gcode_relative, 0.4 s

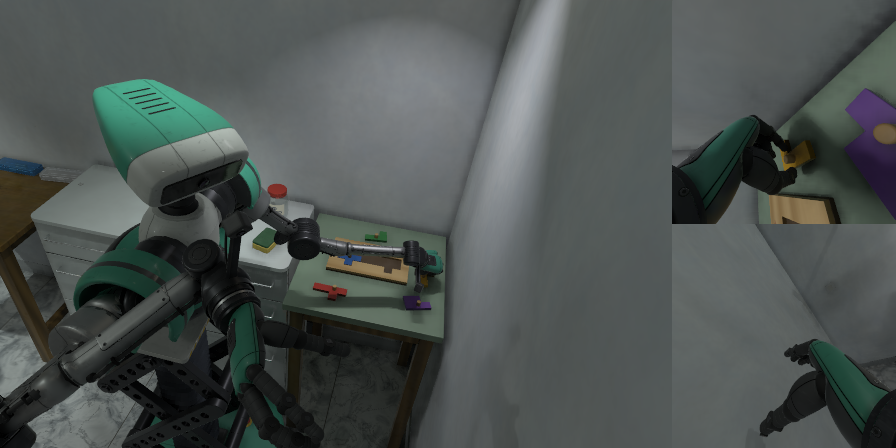R 406 -414 651, 97 -11 -23, -9 -99 8, 96, tips 15 -12 123, 21 106 124, 4 106 125, -13 107 122, -28 104 102. L 609 502 28, -17 49 -85, -95 -31 1, 15, tips 15 -26 124, 15 -68 125, 7 -43 74, -10 -40 66, -21 -39 60. Base. Camera 431 -705 1097, -9 79 -61, 98 18 8

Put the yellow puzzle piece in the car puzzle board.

T2 G91 G1 X0.5 Y0.8 Z0.0 A0.0 B0.0 C0.0 S10.0
T2 M100 (thumb) 0.4 -3.9 0.0
T2 M100 (index) 0.3 4.1 0.2
